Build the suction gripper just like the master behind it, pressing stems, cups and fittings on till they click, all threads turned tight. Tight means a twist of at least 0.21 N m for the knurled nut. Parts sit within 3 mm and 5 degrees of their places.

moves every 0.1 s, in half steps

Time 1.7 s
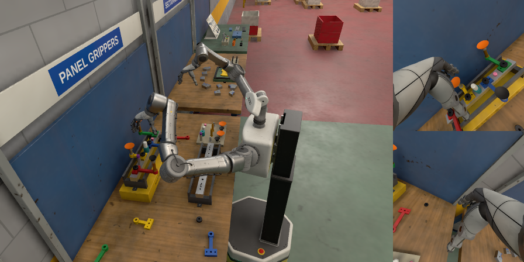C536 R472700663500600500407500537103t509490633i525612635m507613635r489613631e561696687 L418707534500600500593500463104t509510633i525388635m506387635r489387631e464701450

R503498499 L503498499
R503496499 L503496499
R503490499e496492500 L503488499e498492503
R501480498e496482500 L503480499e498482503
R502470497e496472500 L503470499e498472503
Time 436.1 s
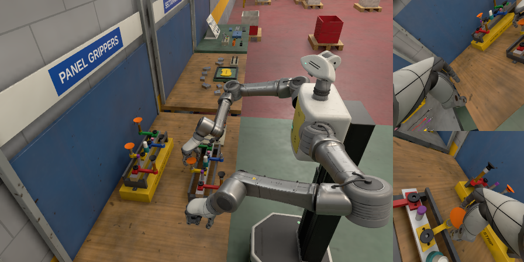C536 R478751515503600502409503458037t512513634i517586635m507547572r489545564e545687601 L491705386500600500593500462026t514479634i516420636m507453580r489456571e598639353

Rt499495500m499500507r501498507
Rt500499500m499500506
R503494502t500502500i499500500m500500505r500500503
R503480502m500500503
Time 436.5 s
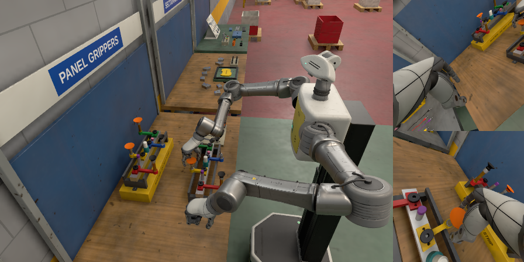C536 R478750515503600502409503458042t512511634i516591635m507547579r490543570e545687602 L491705386500600500593500462026t514479634i516420636m507453580r489456571e598639353

R503462502r500500501
R507458504e493468500
R515464506
R530478513499500502500
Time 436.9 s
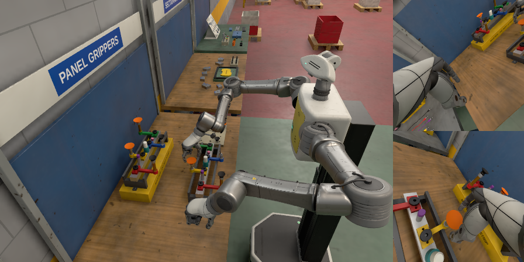C536 R480743515502600502409503458041t512511634i516591635m507547580r490543571e545682603 L491705385500600500593500462026t514479634i516420636m507453580r489456571e598639353

R542488520498500503500
R541500521
R532508516499500502500
R519516507
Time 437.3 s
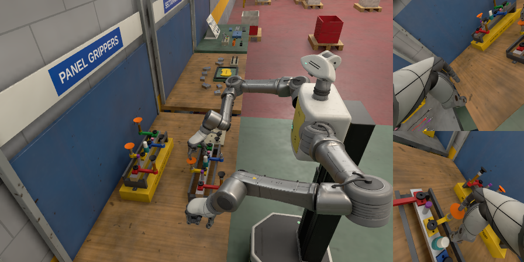C536 R487743519500600501409500458041t512511634i516591635m507547580r490543571e548683609 L491705386500600500593500462026t514479634i516420636m507453580r489456571e598639353

R508520502
R503522502
R503528502i501500500
R502528504
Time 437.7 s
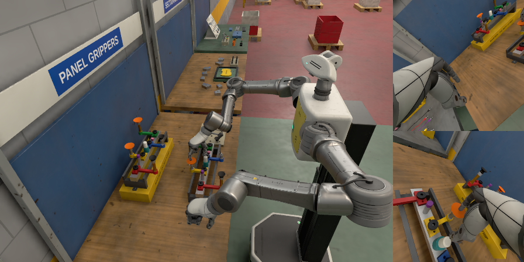C536 R487744518497600500409497458041t512511634i515591635m507547580r490543571e549686610 L492705385500600500593500462026t514479634i516420636m507453580r489456571e598639353

R502528504i502499501
R502520504i502498501
R504510505
R502498504i502498501
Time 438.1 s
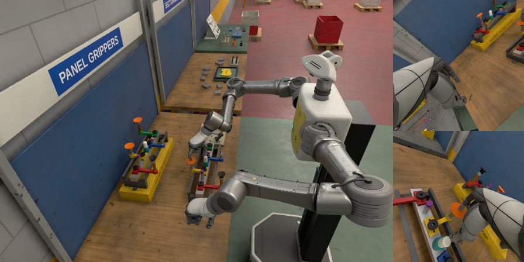C536 R487744519498600500409498458041t512511634i516591635m507547580r490543571e550686610 L491705386500600500593500462026t514479634i516420636m507453580r489456571e598639353

R503490502
R504490500i502498501
Ri501499501
Ri499501500
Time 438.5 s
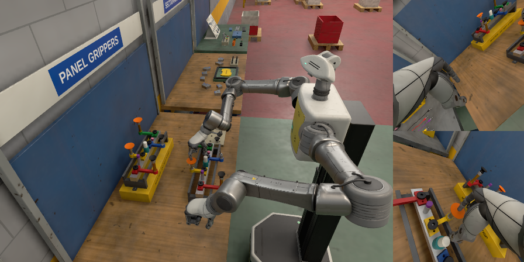C536 R487743519500600501409500458040t512511634i518589636m507547580r490543571e549684610 L491705385500600500593500462026t514479634i516420636m507453580r489456571e598639353

hold
R502496504
R505484512t500503500i499497499
R511474525e509474521
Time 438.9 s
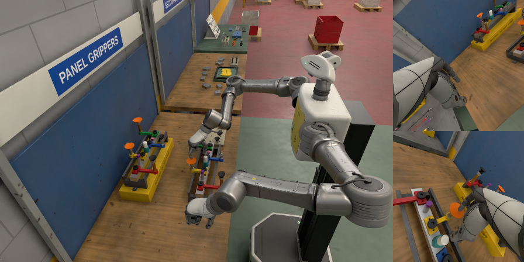C536 R487741520500600501409501458038t512513634i516588635m507547580r490543571e549683611 L491705385500600500593500462026t514479634i516420636m507453580r489456571e598639353

R522478550500492500500i500495500
R532488572500482500500t500503500i500496500
R539500592498470499500
R542510603498460499500
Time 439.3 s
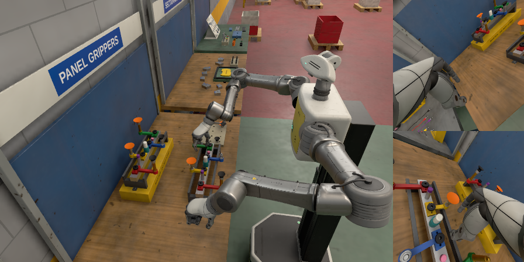C536 R494740536500600501417500445033t513516634i516584635m507547580r490543571e558678624 L491705386500600500593500462026t514479634i516420636m507453580r489456571e598639353

R542518603500454500500t500502500e569452572
R541522600500450500500
R540526599499448497500t500501500i501496500
R541528600499446497500t501512498i502486498m500500497r500501498
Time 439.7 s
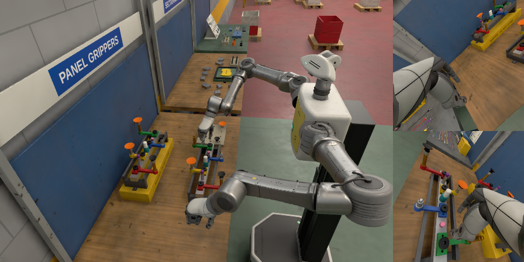C536 R502745556500600501442501419030t513517634i517582635m507547580r490543571e572667637 L491705386500600500593500462026t514479634i516420636m507453580r489456571e598639353

R540528599500446500500t500501500i500501500m501500500r500500501
R538532598500448500500m500500501r500500501
R541536597499448497500i499508501
R542538596499450497500
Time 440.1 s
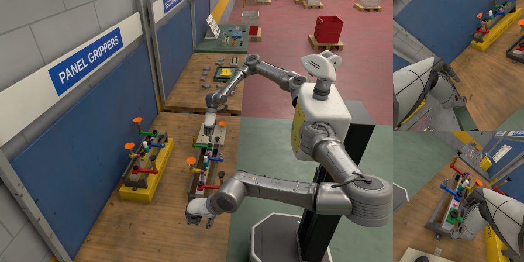C536 R510752576499600500476500403030t513518634i516583635m507547580r490543571e580663642 L491705386500600500593500462026t514479634i516420636m507453580r489456571e598639353

R541540593499454497500
R539544592501460498500
R536548581501470498500
R529548565501482498500e510528503
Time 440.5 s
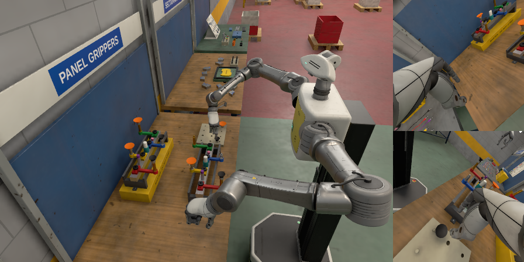C536 R517761594499600500500500400031t513518634i516583635m507547580r490543571e586671646 L491705386500600500593500462026t514479634i516420636m507453580r489456571e598639353

R520544546e500518500
R512536528501496498500e495518497 Le496504500
R506520513
hold
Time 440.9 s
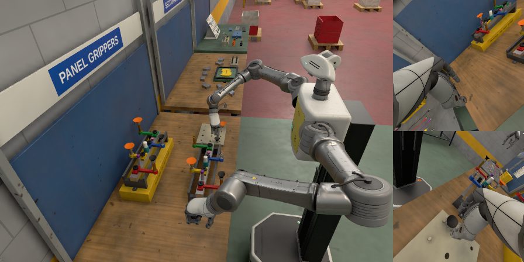C536 R519768599500600500503500400031t513518634i516583635m507547580r490543571e587674646 L491705386500600500593500462026t514479634i516420636m507453580r489456571e598639353

hold
R503498499
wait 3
R501500498
hold
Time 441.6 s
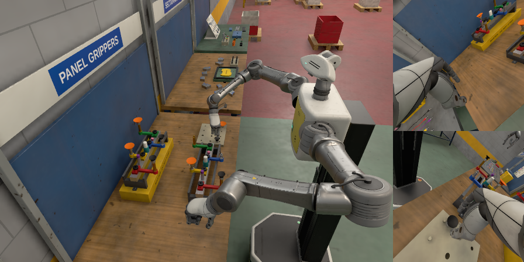C536 R519768599500600500503500400031t513518634i516583635m507547580r490543571e587674646 L491705386500600500593500462026t514479634i516420636m507453580r489456571e598639353

hold
hold
R502512501
R501528498
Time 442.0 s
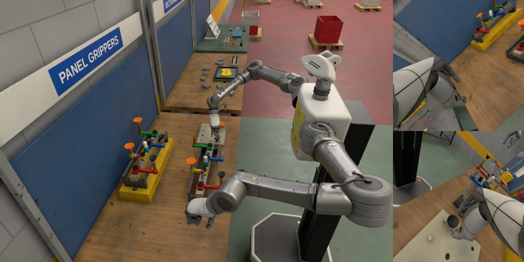C536 R519770599500600500503500400031t513518634i516583635m507547580r490543571e586675645 L491705386500600500593500462026t514479634i516420636m507453580r489456571e598639353

R501538498
R502540501
R502536501
R504528500
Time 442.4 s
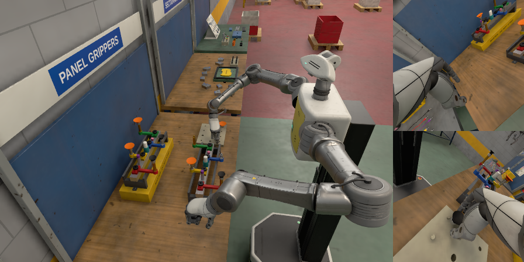C536 R519778599500600500503500400031t513518634i516583635m507547580r490543571e585680644 L491705386500600500593500462026t514479634i516420636m507453580r489456571e598639353

R503514499499500502500
hold
hold
Rt500502500i500499500
Rt501505500i500496500
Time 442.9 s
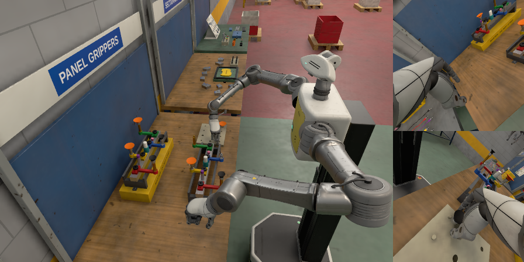C536 R519779598500600500503500400030t513519634i516583635m507547580r490543571e585682644 L491705386500600500593500462026t514479634i516420636m507453580r489456571e598639353

hold
Rt501504500i500496500
Rt501503500i500496500
Rt501503500i500496500
